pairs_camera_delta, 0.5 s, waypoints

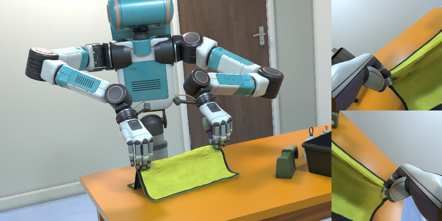R -58 156 1383, 11 98 17, 47 9 -88, 0, tips 15 42 122, 17 58 121, 3 52 125, -13 48 120, -28 51 106. L 160 110 1494, 11 98 17, -47 -10 88, 0, tips 16 -40 123, 21 -55 121, 7 -53 124, -12 -48 119, -28 -50 106. Camera 507, -10 -98 -20

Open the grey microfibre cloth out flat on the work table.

R: position x=+15 y=-53 z=-51 rotation rx=-3.2 ry=-1.5 rz=-2.1 thumb thumb_x=+7 thumb_y=+38 thumb_z=-26 index index_x=+3 index_y=-19 index_z=-7 middle middle_x=+2 middle_y=-17 middle_z=-9 ring ring_x=+0 ring_y=+1 ring_z=+0 little little_x=+0 little_y=+0 little_z=+0 | L: position x=+15 y=-45 z=-39 rotation rx=-3.5 ry=-1.6 rz=-2.0 thumb thumb_x=+5 thumb_y=-40 thumb_z=-27 index index_x=-1 index_y=+22 index_z=-10 middle middle_x=-2 middle_y=+15 middle_z=-8 ring ring_x=+0 ring_y=+0 ring_z=+0 little little_x=+0 little_y=+0 little_z=+0
